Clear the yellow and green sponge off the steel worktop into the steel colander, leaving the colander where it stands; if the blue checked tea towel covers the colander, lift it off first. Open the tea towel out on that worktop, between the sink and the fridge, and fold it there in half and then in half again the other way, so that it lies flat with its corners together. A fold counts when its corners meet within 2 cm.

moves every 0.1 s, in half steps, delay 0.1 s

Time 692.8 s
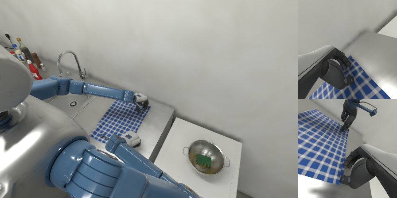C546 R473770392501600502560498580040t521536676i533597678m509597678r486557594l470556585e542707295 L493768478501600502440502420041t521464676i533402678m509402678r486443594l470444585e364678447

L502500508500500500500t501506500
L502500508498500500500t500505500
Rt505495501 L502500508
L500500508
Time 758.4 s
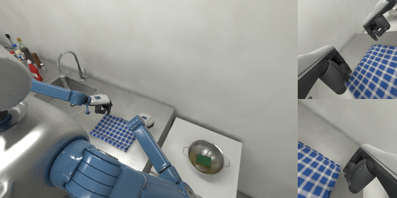C546 R494762424497600504545498589000t530562614i525567676m509562606r486557594l469555585e539709297 L431746450515599506419516444000t530438614i525432677m509438605r485442594l469445585e290658438

R500500500502500506500 L550498498506536490500
R500500500502500506500 L550500498506536490500
R500500500504500506500e506494498 L550502498503536488500
R500502498504500506500 L548504496504536490500
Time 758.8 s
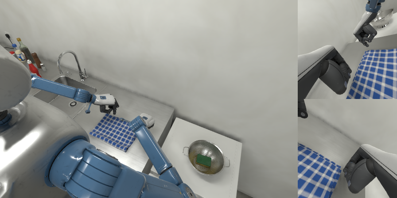C546 R494762424492599506545498589000t530562614i525567676m509562606r486557594l469555585e540708295 L444746450524597505407525472000t530438614i525432677m509438605r485442594l469445585e298655445

R500502498504500506500 L548506494504536490500
R500502498502500506500 L548510492504532490500
R500500500502500506500 L548514492502530490500
R500498500504500504500 L550516490498528490500
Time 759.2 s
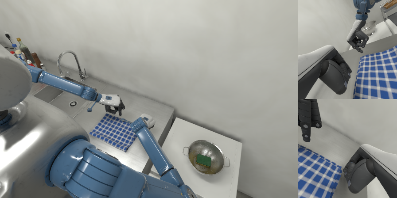C546 R493763425488599508545498589000t530562614i525567676m509562606r486557594l469555585e541708293 L455748449532595501405532497000t530438614i525432677m509438605r485442594l469445585e312648453

R500500500504500504500 L550518490498528490500
R498500500502500504500 L547524488498528492500
R500500500502500504500 L547526486498526492500
L547528484498526492500
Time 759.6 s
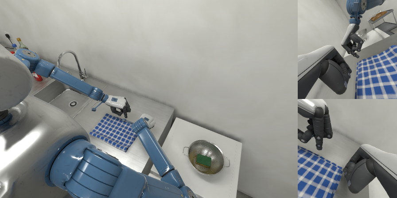C546 R493763425486598510545498589000t530562614i525567676m509562606r486557594l469555585e541708292 L464752447537593493408538514000t530438614i525432677m509438605r485442594l469445585e327642459

R498498498502500502500 L545530482498526492500e595510510
R498498498502500502500 L547528484498526492500e592514504
R498500498 L543528484498524492500e592518500
R498500498500500502500 L537520488500520492500
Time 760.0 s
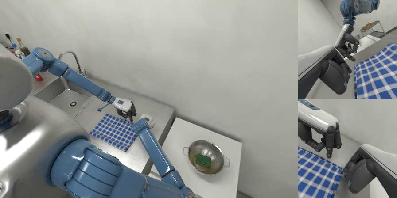C546 R493763426484598511545497589000t530562614i525567676m509562606r486557594l469555585e541708291 L476760443541590482417544533000t530438614i525432677m509438605r485442594l469445585e351644462

L526516491500514494500
L514508493500508498500
hold
hold
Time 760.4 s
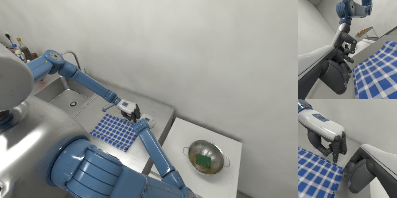C546 R493764426483598511545498589000t530562614i525567676m509562606r486557594l469555585e541708291 L481763441542588478421547540000t530438614i525432677m509438605r485442594l469445585e358646461

hold
hold
hold
R498498500 L496498500
hold
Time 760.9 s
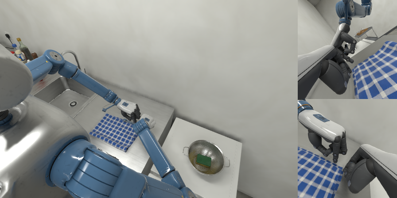C546 R493764426483598511545498589000t530562614i525567676m509562606r486557594l469555585e541708291 L481763441542588478421547540000t530438614i525432677m509438605r485442594l469445585e358646461

hold
L498498498
hold
hold
R498508500 L500508498
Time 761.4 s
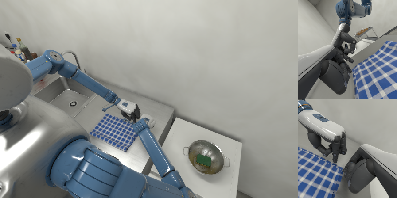C546 R493764426483598511545498589000t530562614i525567676m509562606r486557594l469555585e541708291 L481763442542588478421547540000t530438614i525432677m509438605r485442594l469445585e358646461

R498520500 L500516498
R498526500 L502522498
R498522500 L502520500
R498522498 L502518500
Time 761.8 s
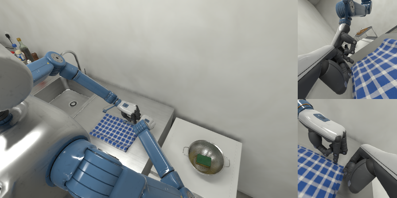C546 R493768426483598511545498589000t530562614i525567676m509562606r486557594l469555585e540709291 L481767441542588478421547540000t530438614i525432677m509438605r485442594l469445585e359648460

R498520498 L500516500
R498512502 L500510496
R500504506i499504502
R500504508i499504502
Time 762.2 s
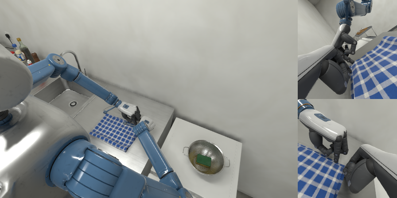C546 R493771427483598511545497589000t530562614i525565676m509562606r486557594l469555585e538710291 L482769442542588478421547540000t530438614i525432677m509438605r485442594l469445585e360651459

R502502508i499504502 Li499500500
R502502508i499504501
R502502508
Ri499503501
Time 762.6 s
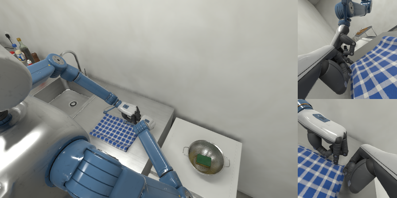C546 R493771429483598511545498589000t530562614i525564675m509562606r486557594l469555585e538710292 L482769441542588478421547540000t530438614i524432677m509438605r485442594l469445585e360651459

R500502500
hold
hold
L498486500
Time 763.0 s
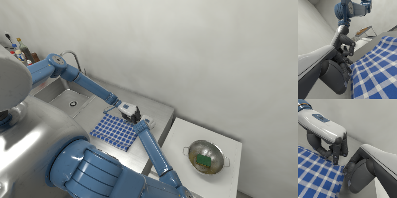C546 R493771429483598511545497589000t530562614i525564675m509562606r486557594l469555585e538710293 L482769442542588478421547540000t530438614i524432677m509438605r485442594l469445585e360651459

Ri499504502 L498468500
Ri499505502 L498454498
Ri499507502 L493452488
Ri498510503 L485458473
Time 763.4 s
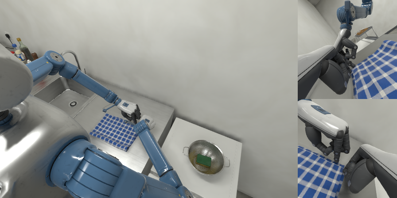C546 R493771429483598511545498589000t530562614i525564676m509562606r486557594l469555585e538710293 L482763441542588479421547540000t530438614i524432677m509438605r485442594l469445585e358647461

L474470453
L463480440
R500502498500500500500i498509502 L457486430e456506498
Ri498509502 L454490426e456508496
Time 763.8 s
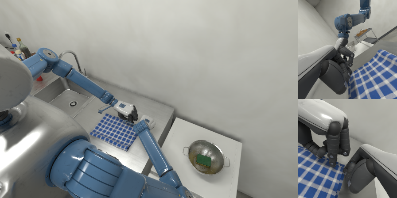C546 R493771429483598512545497589000t530562614i525567676m509562606r486557594l469555585e538710293 L475757429542588479421547540000t530438614i524432677m509438605r485442594l469445585e347644462

L458490426e456514494
Ri498510502 L467494430e464522492
L475500433e474526491
Ri498511503 L487504441e488528491
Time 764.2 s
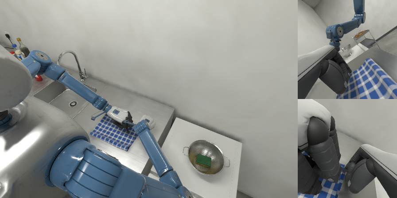C546 R493771429483598512545497589000t530562614i525567677m509562606r486557594l469555585e538710292 L468756416542588479421547540000t530438614i524432677m509438605r485442594l469445585e339646460

L497510442e496532490
L503512446e502534490
Ri499508502 L506512448
L504514456
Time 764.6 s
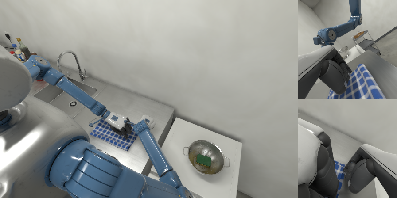C546 R493771429483598512545497589000t530562614i524569677m509562606r486557594l469555585e538710293 L468758404541588479421547540000t530438614i524432677m509438605r485442594l469445585e336653458

L502516466
R498504498 L501520478
Ri498507502 L499522488
L498518490
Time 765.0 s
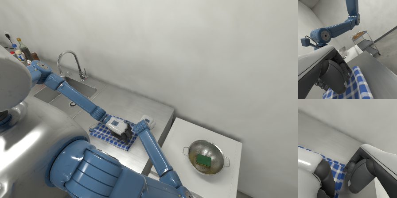C546 R493771429483598512545497589000t530562614i524569677m509562606r486557594l469555585e538710293 L468763398542588478421547540000t530438614i524432677m509438605r485442594l469445585e336662455

L495512488
L493508486
Ri499505501 L493508486
L493506486
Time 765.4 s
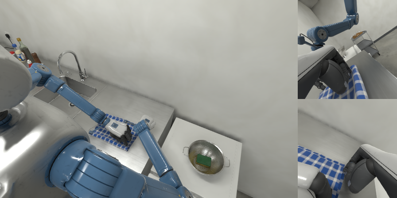C546 R493771429483598512545497589000t530562614i524570677m509562606r486557594l469555585e538710293 L467766395542588478421547540000t530438614i524432677m509438605r485442594l469445585e335665453

Ri499504501 L493504488
Ri499502501 L496502492
Ri499503501
Ri499500500
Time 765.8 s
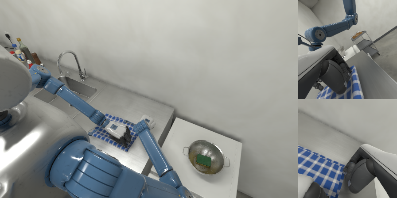C546 R493771429483598512545497589000t530562614i524570677m509562606r486557594l469555585e538710293 L467766394542588478421547540000t530438614i524432677m509438605r485442594l469445585e334666453

Ri499503501
L498500498
L498502496
Ri499504501 L498504496
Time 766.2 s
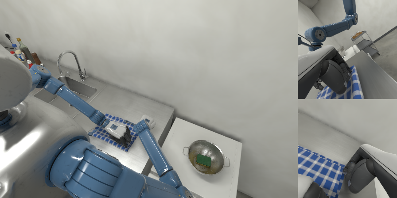C546 R493771429483598512545497589000t530562614i524569677m509562606r486557594l469555585e538710293 L467767394542588478421547540000t530438614i524432677m509438605r485442594l469445585e334666452

L498504494
L498500492
L496498492
Ri499504501 L496498492
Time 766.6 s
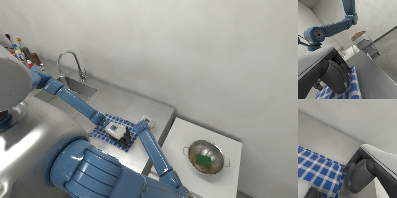C546 R493771429483598512545497589000t530562614i524568677m509562606r486557594l469555585e538710293 L467767393542588478421547540000t530438614i524432677m509438605r485442594l469445585e334667452

L496500490
L496500490
hold
hold
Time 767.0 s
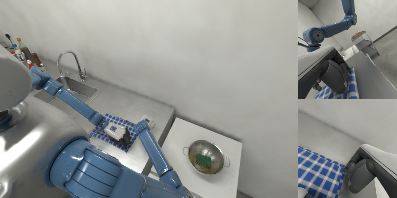C546 R493771429483598512545497589000t530562614i524568677m509562606r486557594l469555585e538710293 L466767391542588478421547540000t530438614i524432677m509438605r485442594l469445585e333668451

hold
L498500498
L498502498
L498502496
Ri499505502 L498500492
L498500492
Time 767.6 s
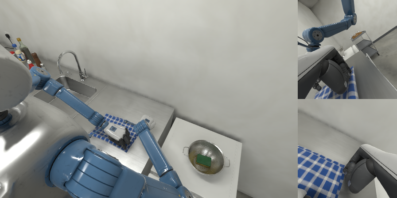C546 R493771429483598512545497589000t530562614i524568677m509562606r486557594l469555585e538710293 L466768391542588478421547540000t530438614i524432677m509438605r485442594l469445585e333669451

L496498492
Ri499504501 L496498492
Ri499506502 L498498492
hold
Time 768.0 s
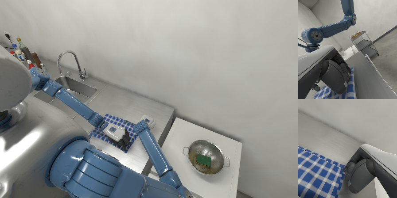C546 R493771429483598512545497589000t530562614i524570677m509562606r486557594l469555585e538710293 L465768390542588478421547540000t530438614i524432677m509438605r485442594l469445585e332670450

hold
Ri500502500
hold
Ri500501500 L498496498
